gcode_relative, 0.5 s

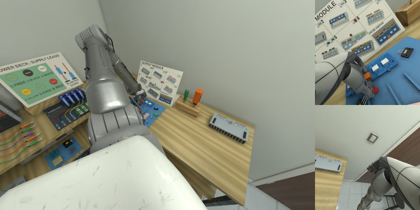R 560 -46 405, 0 0 -100, 100 0 0, 104, tips 9 -10 133, 25 112 135, 7 113 135, -11 113 131. L 286 750 23, 3 1 -100, -89 -46 -3, 17, tips 16 -28 123, 18 -74 124, 6 -47 80, -11 -44 71. Base. Head 63 45. Camera 92 76 660, 32 63 -71, 89 -46 0

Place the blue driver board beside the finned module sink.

T1 G91 G1 X0.0 Y-0.3 Z0.0
T2 G91 G1 X0.0 Y0.0 Z0.0 A0.0 B0.0 C0.0 S7.5
T2 M100 (thumb) 1.1 -7.1 0.0
T2 M100 (index) 0.3 4.3 0.0
